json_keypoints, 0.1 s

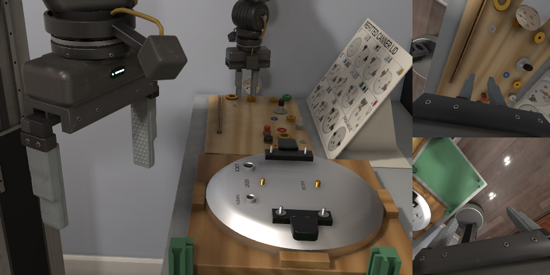R 502 -329 335, 0 0 -100, 0 -100 0, 110. L 230 546 94, 0 0 -100, 74 67 0, 30. Base. Camera 777 -625 567, -45 78 -43, 86 50 2
{"right": {"points": [502.1, -329.1, 455.5, 502.0, -264.0, 335.5, 502.0, -394.0, 335.4]}, "left": {"points": [230.7, 546.2, 214.0, 248.6, 562.9, 93.9, 211.9, 529.5, 94.1]}, "base": [0.0, 0.0, 0.000]}

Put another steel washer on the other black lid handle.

{"right": {"points": [502.4, -329.1, 455.3, 502.3, -264.1, 335.3, 502.3, -394.1, 335.3]}, "left": {"points": [188.2, 597.8, 201.8, 206.3, 614.5, 81.8, 169.6, 581.1, 81.9]}, "base": [0.1, 0.0, 0.000]}
